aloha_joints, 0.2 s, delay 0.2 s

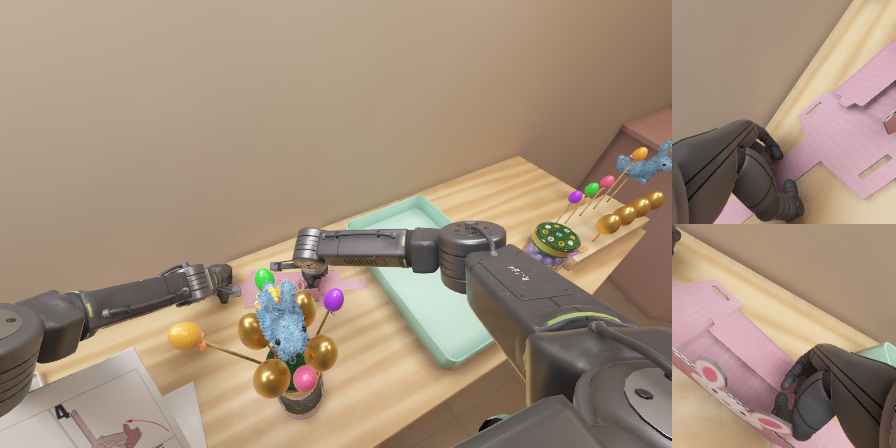R joints 59 27 -89 76 46 -66 79, 543 -120 9, -29 10 -95, 90 -30 -31, 0, tips 14 31 90, 15 49 92, 5 37 59, -8 34 53, -18 33 48. L joints 74 16 -124 62 45 -25 74, 617 79 -3, 0 0 -100, -96 29 0, 16, tips 14 -19 90, 14 -58 91, 5 -36 58, -9 -35 51, -18 -34 46. Torso joints 758. Base. Head -21 46. Camera 128 -29 670, 65 -25 -72, -36 -93 0
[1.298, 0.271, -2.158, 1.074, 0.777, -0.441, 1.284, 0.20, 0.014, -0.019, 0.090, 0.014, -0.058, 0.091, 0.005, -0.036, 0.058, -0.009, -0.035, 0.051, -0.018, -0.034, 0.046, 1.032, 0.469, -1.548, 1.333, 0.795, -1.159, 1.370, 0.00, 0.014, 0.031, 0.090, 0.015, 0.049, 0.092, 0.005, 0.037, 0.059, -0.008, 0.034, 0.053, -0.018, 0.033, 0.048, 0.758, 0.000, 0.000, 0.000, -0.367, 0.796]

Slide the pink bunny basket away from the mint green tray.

[1.289, 0.267, -2.159, 1.062, 0.776, -0.435, 1.284, 0.01, 0.014, -0.021, 0.090, 0.014, -0.053, 0.090, 0.006, -0.036, 0.057, -0.009, -0.035, 0.051, -0.018, -0.034, 0.045, 1.033, 0.468, -1.547, 1.328, 0.799, -1.160, 1.366, 0.00, 0.014, 0.031, 0.091, 0.015, 0.050, 0.092, 0.005, 0.037, 0.062, -0.008, 0.034, 0.056, -0.017, 0.032, 0.050, 0.757, 0.000, 0.000, 0.000, -0.367, 0.796]
